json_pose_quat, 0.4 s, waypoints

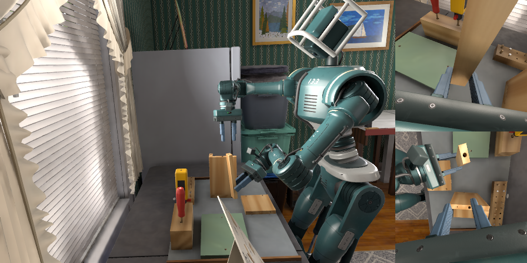R 428 -36 1040, 0 15 -99, 98 19 3, 36. L 413 68 867, 79 25 -56, 24 -97 -10, 33. Base. Camera 555 1122 1351, 0 -97 -23, -100 1 -4
{"right": {"position": [0.428, -0.036, 1.040], "rotation": [0.048, -0.632, -0.771, -0.059], "gripper": 0.036}, "left": {"position": [0.413, 0.068, 0.867], "rotation": [0.098, -0.880, -0.084, -0.458], "gripper": 0.033}, "base": [0.000, 0.000, 0.000]}

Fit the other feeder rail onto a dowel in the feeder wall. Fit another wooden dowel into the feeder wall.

{"right": {"position": [0.429, 0.047, 1.058], "rotation": [0.009, -0.588, -0.809, -0.011]}, "left": {"position": [0.420, 0.053, 0.873], "rotation": [0.085, -0.853, -0.148, -0.493], "gripper": 0.000}}
